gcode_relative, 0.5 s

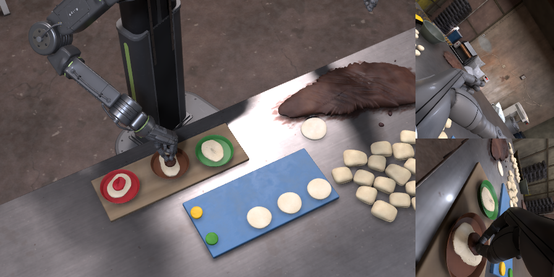R 305 -356 46, 36 -28 -89, 62 79 0, 0, tips 13 34 103, 14 46 104, 6 38 52, -8 36 47, -18 35 43. L 515 165 425, 25 -96 10, -97 -24 10, 81, tips 13 10 103, 18 -89 104, 3 -89 105, -11 -90 102, -24 -88 86. Camera 1118 -1092 1693, -38 43 -82, 75 66 -1

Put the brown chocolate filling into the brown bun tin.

T1 G91 G1 X-0.8 Y-0.2 Z2.8
T1 M100 (thumb) -0.5 -8.7 2.1
T1 M100 (index) -2.1 8.5 2.2
T1 M100 (middle) -1.0 0.0 5.2
T1 M100 (ring) 0.1 -3.2 5.1
T1 M100 (little) 0.4 -1.3 5.4
